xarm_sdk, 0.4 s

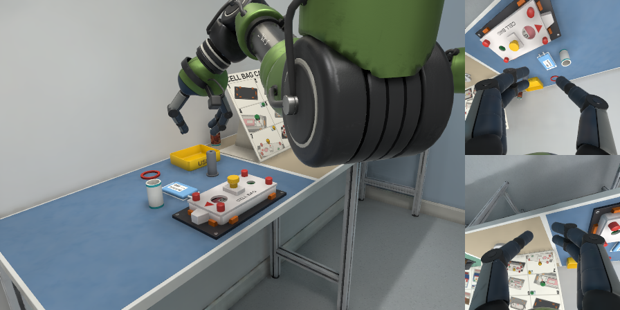R 364 -299 947, 36 -9 -93, 20 98 -2, 29, tips 0 -24 145, 12 22 146, -12 23 147. L 492 26 1067, 41 -19 -89, 54 84 7, 42, tips 0 30 145, 12 -29 146, -12 -29 146. Base. Camera -16 476 1248, 64 -69 -34, -74 -67 -5
right.set_servo_cartesian([364.1, -299.1, 947.3, -178.7, 21.9, 168.8])
right.set_gripper_position(196)
right.move_thumb(0.0, -23.6, 145.2)
right.move_index(11.5, 22.5, 146.4)
right.move_middle(-11.5, 22.7, 146.8)
left.set_servo_cartesian([492.1, 25.5, 1067.4, 175.6, 26.4, 145.4])
left.set_gripper_position(282)
left.move_thumb(0.0, 30.3, 145.3)
left.move_index(11.5, -28.7, 146.3)
left.move_middle(-11.5, -28.6, 146.4)
base.move(0.0, 0.0, 0.0)

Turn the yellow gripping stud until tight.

finish()
